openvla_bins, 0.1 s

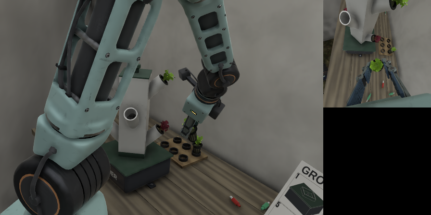R 84 56 849, -14 49 86, 60 -65 47, 38. Base. Camera 653, 7 -91 -40

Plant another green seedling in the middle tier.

119 127 121 132 121 123 70 128 128 128
